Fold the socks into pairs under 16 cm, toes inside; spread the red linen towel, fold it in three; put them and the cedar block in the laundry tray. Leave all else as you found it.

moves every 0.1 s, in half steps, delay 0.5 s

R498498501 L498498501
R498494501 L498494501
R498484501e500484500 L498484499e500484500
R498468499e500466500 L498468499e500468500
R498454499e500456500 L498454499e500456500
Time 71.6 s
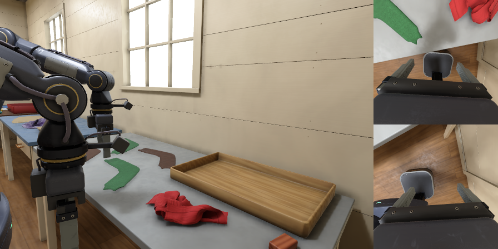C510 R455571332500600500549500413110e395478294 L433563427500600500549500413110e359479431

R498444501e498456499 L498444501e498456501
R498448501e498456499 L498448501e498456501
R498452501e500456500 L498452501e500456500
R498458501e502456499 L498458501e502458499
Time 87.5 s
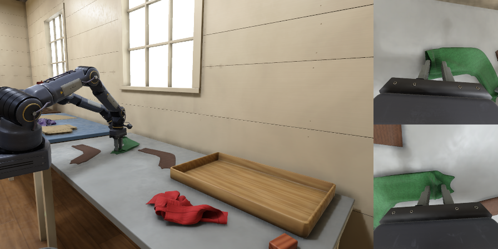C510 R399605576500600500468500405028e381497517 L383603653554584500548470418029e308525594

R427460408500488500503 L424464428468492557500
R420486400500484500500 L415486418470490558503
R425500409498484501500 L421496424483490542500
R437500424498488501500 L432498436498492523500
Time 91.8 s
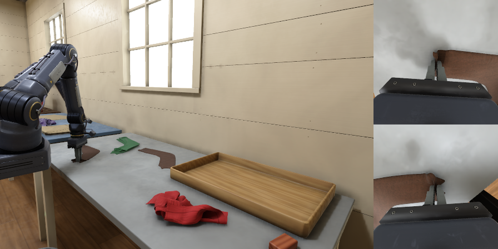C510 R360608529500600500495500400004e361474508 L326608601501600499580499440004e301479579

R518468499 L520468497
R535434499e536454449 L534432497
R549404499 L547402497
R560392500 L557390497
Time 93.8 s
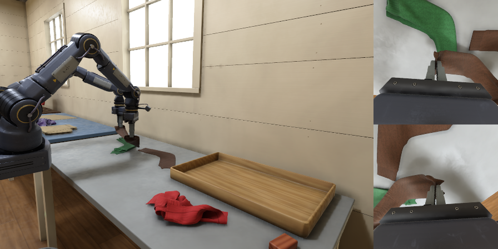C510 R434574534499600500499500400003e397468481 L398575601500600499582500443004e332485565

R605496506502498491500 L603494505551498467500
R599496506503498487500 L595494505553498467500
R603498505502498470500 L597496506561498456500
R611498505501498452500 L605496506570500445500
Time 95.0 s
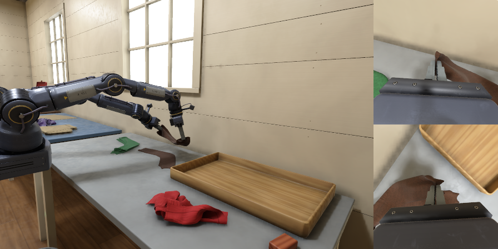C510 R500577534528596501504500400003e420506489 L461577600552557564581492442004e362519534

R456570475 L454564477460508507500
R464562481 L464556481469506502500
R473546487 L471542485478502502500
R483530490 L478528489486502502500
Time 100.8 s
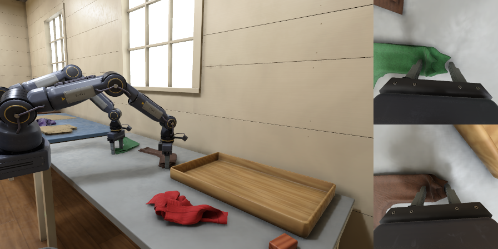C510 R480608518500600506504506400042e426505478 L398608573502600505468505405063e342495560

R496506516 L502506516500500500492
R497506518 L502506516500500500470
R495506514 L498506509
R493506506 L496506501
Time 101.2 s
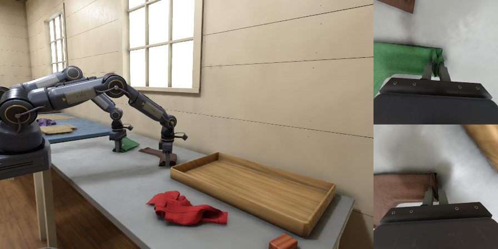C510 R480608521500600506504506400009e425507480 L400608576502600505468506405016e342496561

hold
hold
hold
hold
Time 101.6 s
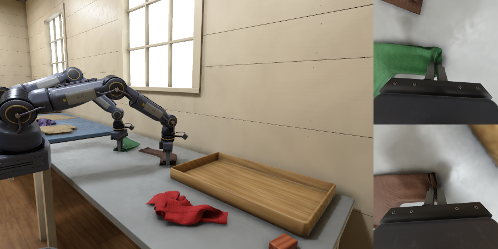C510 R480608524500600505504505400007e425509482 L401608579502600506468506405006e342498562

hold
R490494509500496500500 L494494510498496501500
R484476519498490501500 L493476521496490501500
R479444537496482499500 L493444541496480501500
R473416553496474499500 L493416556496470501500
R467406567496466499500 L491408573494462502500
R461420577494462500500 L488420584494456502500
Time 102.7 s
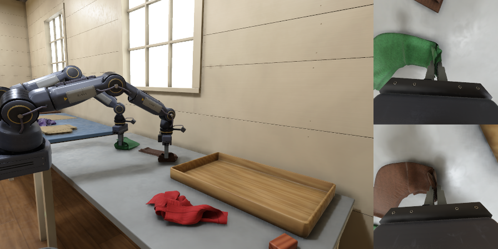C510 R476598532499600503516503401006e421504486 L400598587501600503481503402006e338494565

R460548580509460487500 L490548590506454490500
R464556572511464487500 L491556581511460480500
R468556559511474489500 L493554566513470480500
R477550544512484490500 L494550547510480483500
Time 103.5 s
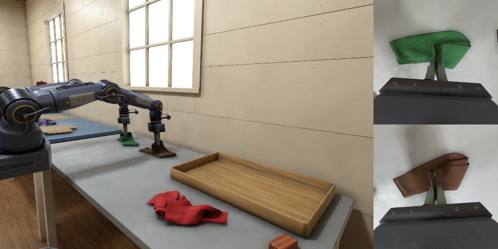C510 R459595569507600506570500429006e409515504 L396595628506600503549500413006e335513576

R490496501 L493496504
hold
R499498496
hold
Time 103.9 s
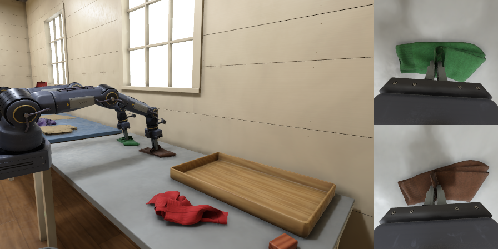C510 R456603576511599513576500435006e407519507 L396603636515598510558500418006e333518579

hold
L497498497
hold
hold
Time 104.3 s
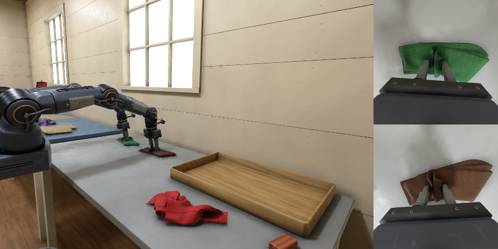C510 R454603577511599513576500435035e406519508 L395603637515598510558500418035e332519580

hold
hold
L499498496
R498498494
hold
L499498496
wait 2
R494492500 L494490502
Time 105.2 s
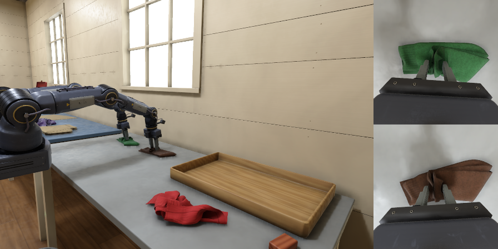C510 R455603577511599513576500435035e407519508 L395603637515598510558500418035e332519580

R488484503 L489482507502498499503
R476474511498498501500 L480472518501498498500
R462468519496494501512 L471470531501498496512
R437474536495488497500 L455476556501496489500
R421486545495482495517 L446486575503492482508
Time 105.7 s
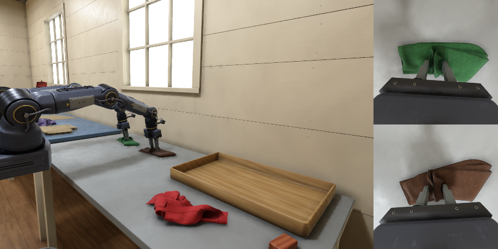C510 R455603577511599513576500435035e407519508 L395603637515598510558500418035e332519580

R426498541495484495500 L450496568505492482500
R448498529497488497500 L465498547505494486500
R472500512499492498500 L483498521
hold
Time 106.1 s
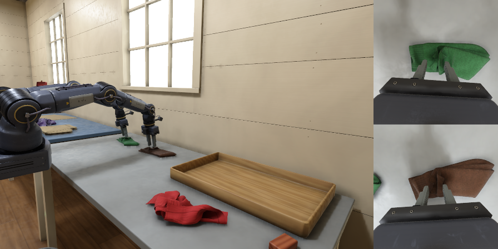C510 R449598581510599512578500437035e404516509 L391598642517598511559499419047e329515581

R499498496500500500500 L499498498502500499500
hold
hold
hold
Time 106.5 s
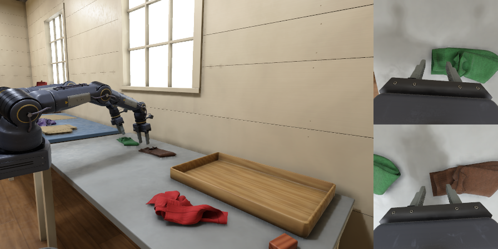C510 R436598589512599510584495446052e396516515 L382598655527595515562495422052e320516587

R501506496 L498506494
R502516493 L500514492
R504526491 L499524490499500502500
R506532490502500499500 L499530490
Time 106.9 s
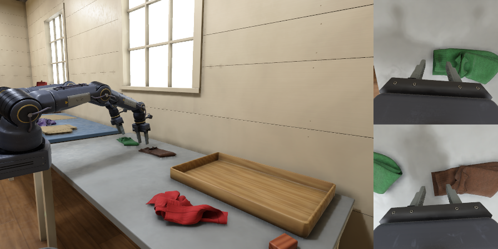C510 R435598589512599510584495447052e396516515 L381598656527595515562495422052e320516588

R506534492 L499532490
R504532493 L497530490
R502522493 L498522492
R502514493501500498482 L500514492500500500483
R506506492 L503504489
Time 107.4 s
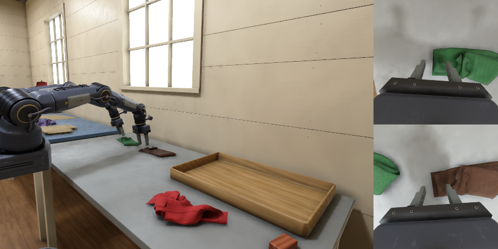C510 R436601588512599510584495446052e396518515 L381601655527595515562495422052e320518588

R509504489500500500465 L506502486499500502465
R513504486 L510502483
R511504487501500502460 L510502485499500502460
R509506489501500502472 L508502485499500502500
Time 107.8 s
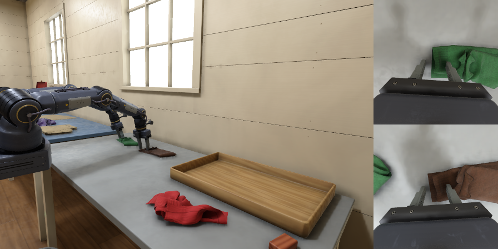C510 R437608587512599510584495446052e397521515 L381607654526595515562495422052e320521588

R508506490 L508504485499500502500
R509506487 L508504483499500502500
R511506487 L510504483497500503500
R509506489 L506504486
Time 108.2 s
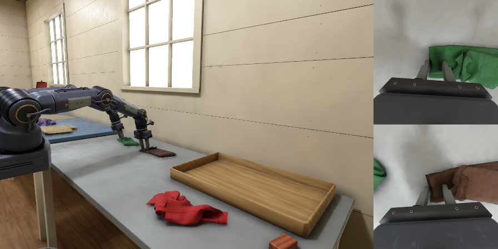C510 R439608586514598511584494446027e398521514 L383608652526596514563495422026e322521587

hold
hold
hold
hold
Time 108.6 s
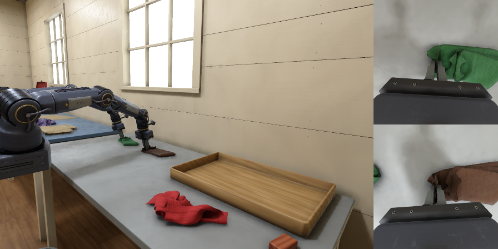C510 R441608585513599511584495447006e399521514 L385607650525596514563495422006e323521586

R504494491499500502500 L503490489499500502500
R511478487499500504500 L509474481500500506500
R526448480502500506500 L519446472501500510500
R536422473504498507500 L529424461501500512500
R551422465507498511500 L538424448502498516500
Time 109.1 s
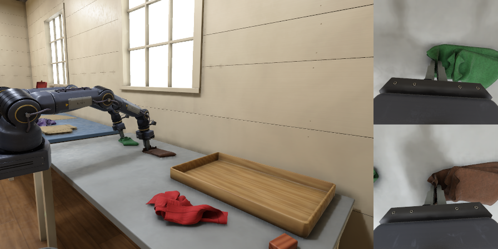C510 R443608584513599511584495446006e400521513 L385607649524596513563495423006e324521586

R563434458511498511500 L548436435505496519500
R572458453518496512500 L557458428509496518500
R578474451524496512500 L562472423513496517500
R574496453528496511500 L556494426517496516500
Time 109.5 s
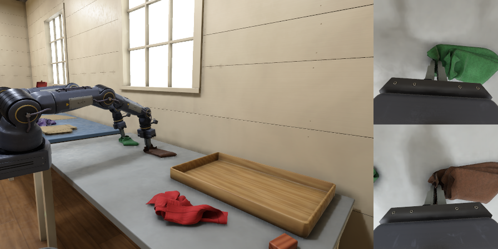C510 R446603582511599511584497447005e402518511 L388603646520597512563497423006e326517584

R564512460529494508500 L549512437521496515500
R554526464531494508500 L541528445522496513500
R549532468533494506500 L538534450523496508500
R542532472532494502500 L531532456522496504500
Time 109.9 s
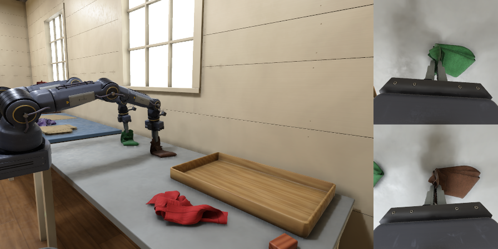C510 R458590575503598519585507449005e411512502 L398590634508598516565507424006e336510574

R530524479529494500500 L524524466518498503500
R519516486520494499500 L513516478513498501500
R512508490514496498523 L506510486508498500523
R506500492508498498500 L506502490
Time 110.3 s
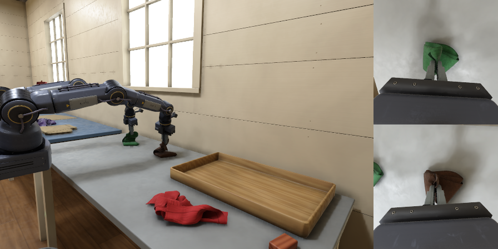C510 R472592566495592538586524455005e422516490 L409591621497595530565525428006e347512562

R506496492504500499500 L506496490
R503494495501500498500 L502494493
hold
hold
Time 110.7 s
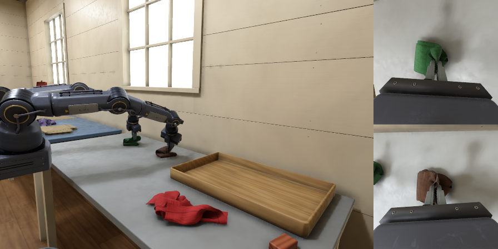C510 R480597562492583556588533465005e428523480 L415597613493591542566536434006e354516553

hold
hold
hold
hold
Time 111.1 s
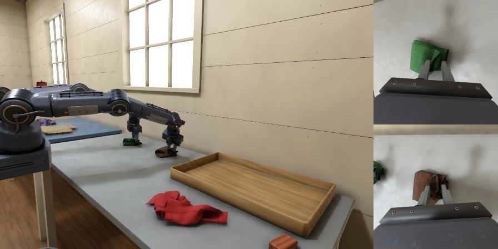C510 R482597560492580559588533467028e429525478 L417597612493590543566537435029e355517552

hold
R496498501 L494498502
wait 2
R496496499
L496498499
hold
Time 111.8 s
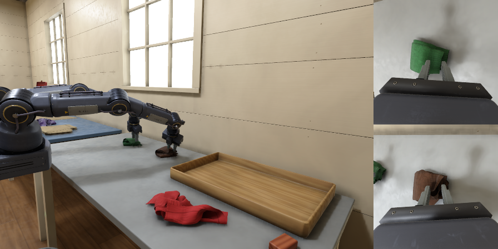C510 R482597560492581559589533467028e429524478 L416597611493590543566537435029e355517552

R498496499
R501490496502500499500 L501492496
R504480493 L502482491499500498500
R506466490496502499500 L505468486498502499500
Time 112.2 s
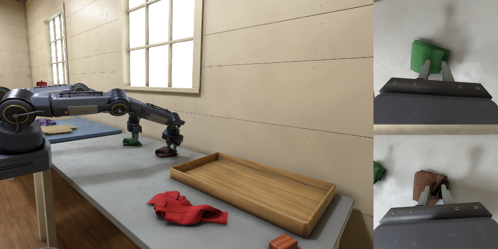C510 R482597561492581559589533467028e429524478 L416597612493590543566537435029e355517552

R496450493483504498506 L500452492489502497506
R469432502460510497500 L481434507474504495500
R444420509443514495512 L459420526462506490512
R429414513441514489500 L447418535457508487500
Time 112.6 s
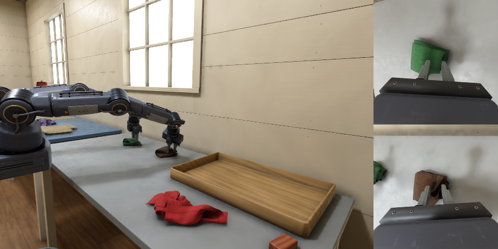C510 R483596560492580559589533467028e429524478 L417596611493590543566537434029e355517552

R436428509451510487500 L451428532463506485500
R454448506466506489500 L465446524473504487500
R470468504479504491500 L478466512485502490500
L490488503493500496500
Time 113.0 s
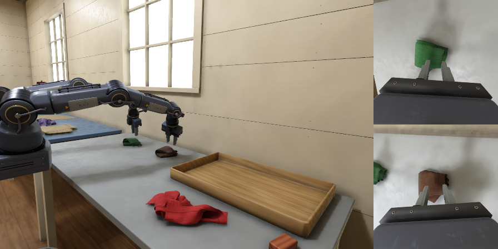C510 R480585560496590543587524457040e427515481 L415585611497595532565526429033e352510554

R493496498498500499500
hold
hold
hold
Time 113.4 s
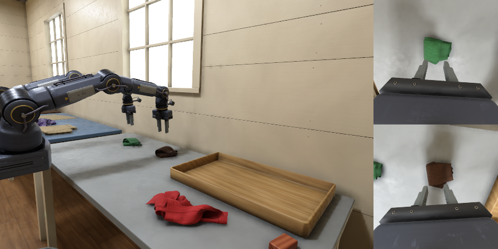C510 R469572562506599514585503447040e414503495 L407572618507599509564502423041e340501567

hold
R499500496
L497500497
hold
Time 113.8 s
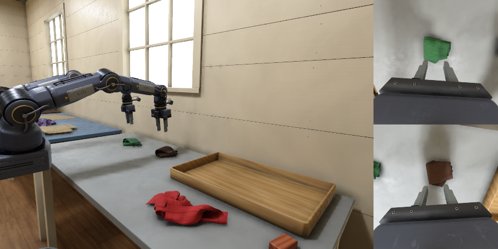C510 R468571562507599511585500447040e412502497 L406571618508599507564500423041e339501568

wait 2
B500496500
B501486500
B502472500
B503459500
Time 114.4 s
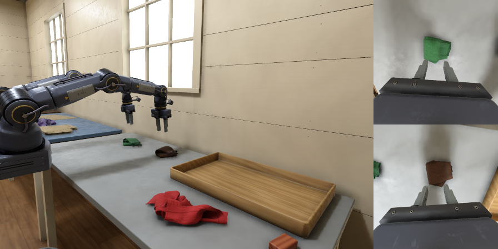C510 R468572562507599511585500447040e413502497 L406572618508599507564500423041e338501568

B503449501
B504442501
B504438501
L498498499 B504435500
B504435500
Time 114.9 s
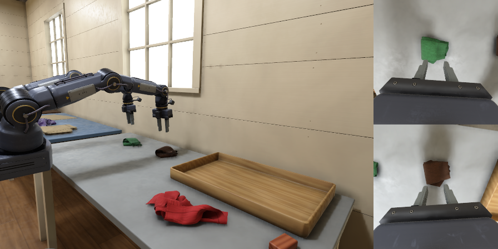C510 R472571559507599511585500447040e417502493 L410572615508599507564500423041e343501565

B504439500
B503447500
B502454500
B502467501
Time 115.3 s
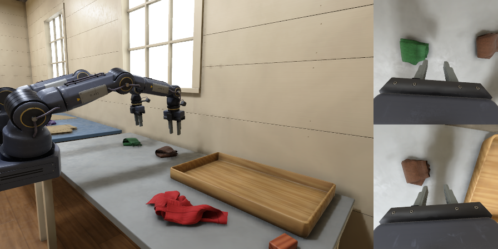C510 R490572544507599511585500447040e435502478 L428572599508599507564500423041e360501549

B502480500
hold
hold
hold
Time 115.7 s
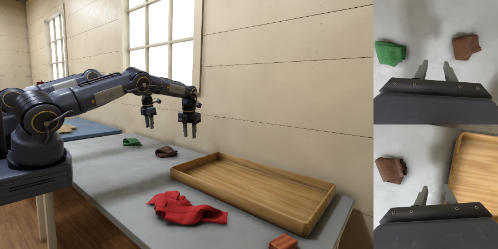C510 R510572527507599512585500447040e454502461 L448572583508599507564500423041e380501533

hold
hold
hold
hold
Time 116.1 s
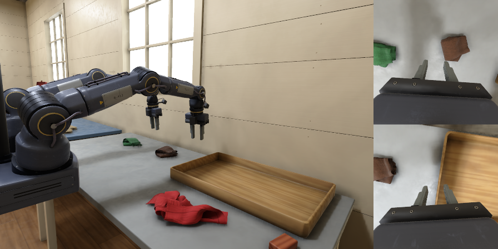C510 R517572521507599512585501447040e461502455 L455572576508599507564500423041e387501527

R499500480500490500500 L499500480500504500500
R503502458498478501500 L503502458500508500500
R511504420498460501500 L509502421501516502500
R514508392496442501500 L511504391501522502500
